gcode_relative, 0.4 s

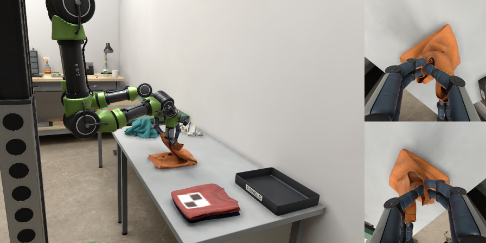R 517 -65 931, 14 11 -98, -79 -59 -18, 0, tips 0 -8 143, 12 9 145, -12 9 145. L 516 63 932, 14 -10 -99, 79 -58 17, 0, tips 0 6 143, 12 -7 145, -12 -8 145. Base. Camera 32 -1201 1372, 40 88 -27, 91 -40 5

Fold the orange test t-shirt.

T1 G91 G1 X-11.7 Y-0.5 Z-14.5 A-0.4 B-2.6 C0.5 S0.5
T2 G91 G1 X-12.0 Y1.0 Z-14.5 A0.0 B-2.8 C-0.5 S0.4
